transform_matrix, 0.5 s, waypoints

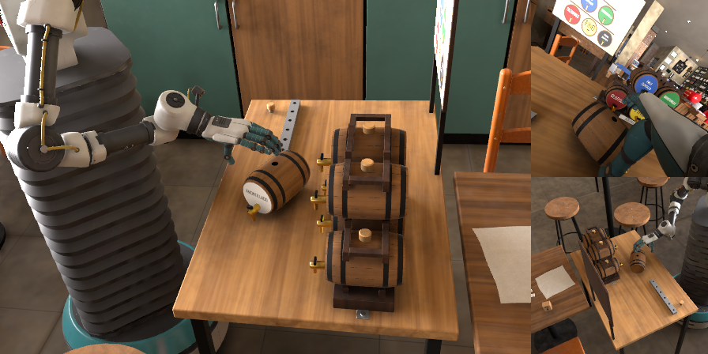R 309 -402 132, 36 -23 -91, 65 -64 42, 96, tips 15 -21 117, 21 115 119, 5 116 119, -12 116 116, -28 112 97. Base. Camera -152 -1434 918, 34 72 -60, 87 -49 -10
matrix: 0.671 0.650 0.357 0.309 0.737 -0.636 -0.228 -0.402 0.079 0.416 -0.906 0.132; gripper: 0.096; thumb: 0.015 -0.021 0.117; index: 0.021 0.115 0.119; middle: 0.005 0.116 0.119; ring: -0.012 0.116 0.116; little: -0.028 0.112 0.097
base: 0.000 0.000 0.000

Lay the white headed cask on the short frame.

matrix: 0.827 0.346 0.443 0.295 0.501 -0.812 -0.300 -0.414 0.256 0.470 -0.845 0.127; index: 0.021 0.115 0.118; little: -0.028 0.113 0.096
